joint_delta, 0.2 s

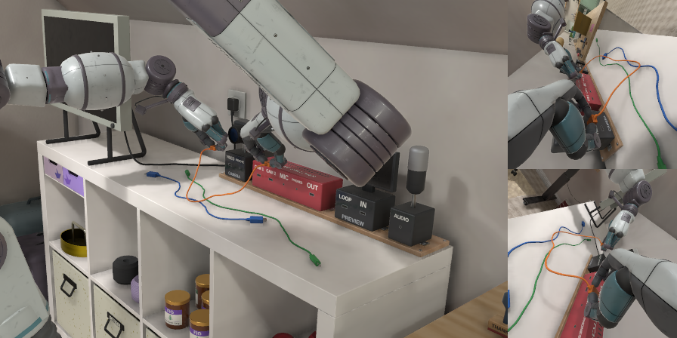R joints 51 31 -63 98 42 -44 -33, 688 28 105, 49 -4 -87, 15 99 4, 5, tips 25 39 133, 27 74 135, 8 56 78. L joints 36 38 -26 85 84 -59 -104, 726 244 98, 56 -13 -82, 15 99 -5, 5, tips 25 -40 133, 27 -74 135, 8 -56 78. Torso joints 545. Camera -396 -849 493, 73 63 -28, 66 -75 3

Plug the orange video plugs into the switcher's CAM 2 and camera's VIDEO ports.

R498491498489495505499495t501506498i501493497m500500499 L499496499493500503494495t501494498i501507497m500500500
